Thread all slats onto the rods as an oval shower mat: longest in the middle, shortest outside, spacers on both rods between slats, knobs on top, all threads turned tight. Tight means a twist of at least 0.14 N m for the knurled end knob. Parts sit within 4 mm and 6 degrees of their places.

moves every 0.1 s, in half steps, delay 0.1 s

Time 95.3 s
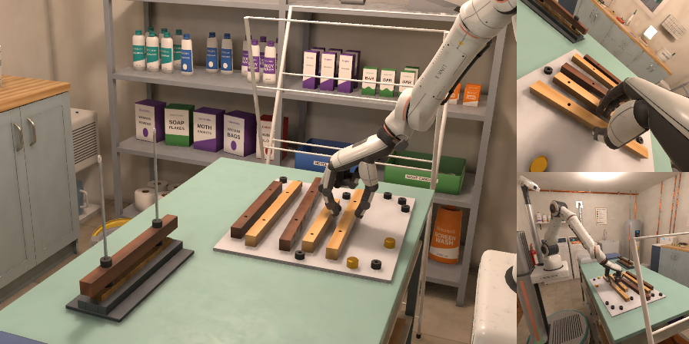C520 R557654603500600500405500532034t521539676i534594678m509594678r486557594l470556584e611516529

R523502490
R521504491
R511512494
R500520497
R497514500
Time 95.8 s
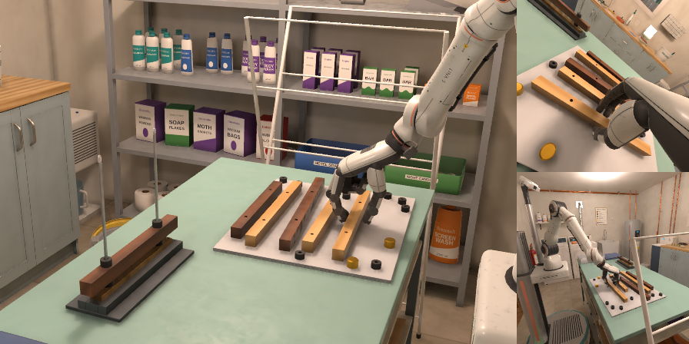C520 R561657602500600500405500533034t521539676i534594678m509595678r486557594l470556584e613516529

hold
R502498499
hold
Rt500502500i500498500m500498500
Rt500504500i500496500m500496500
Ri500496500m500496500
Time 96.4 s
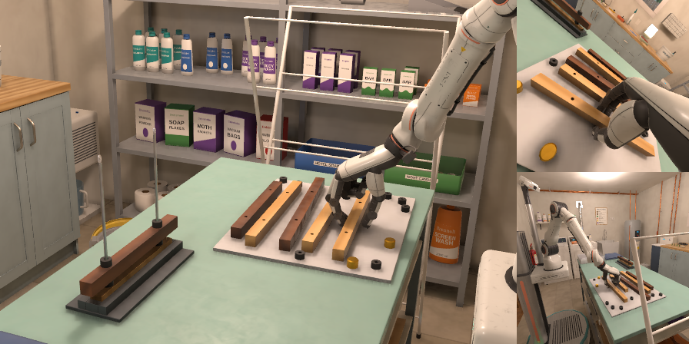C520 R561659602500600500405500532032t522540676i534593678m509593678r486557594l470556584e612517531

Rt500504500i500495500m500501500
Rt500503500i500495500
Rt500503500i500501500
Rt500499500i500499500m500499500
Rt501511497i499493498m500494498r500500498l500500498
Rt502523493i498487496m500488496r500500496l500500496
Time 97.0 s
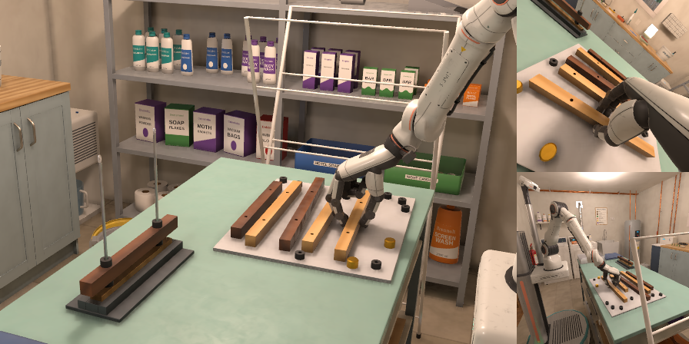C520 R561659602500600500405500532026t522544677i534590678m509593678r486557594l470556584e612517531

Rt503531488i497483494m499486494r500500496
Rt503529489m499488495r500500496l501501496
Rt503530489i497482494m499487495r500500496l501501496
Rr499500496
Rt503529489r499501496l500501497
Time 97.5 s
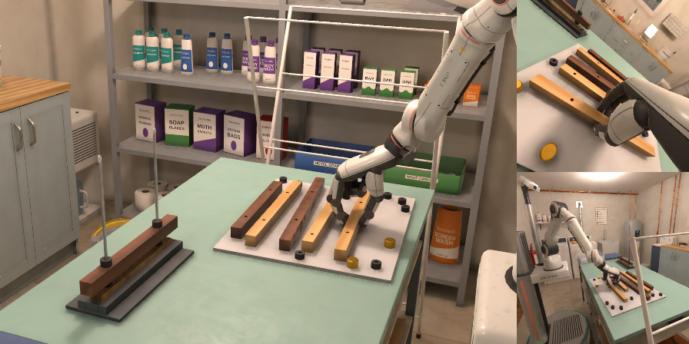C520 R561659602500600500405500533020t522547676i533588678m508589677r486557588l470557579e612517531

Rr500501496l500501497
R500494497
R500474497r500501497l500501497
R498448497
R490430490r499502498l500501498
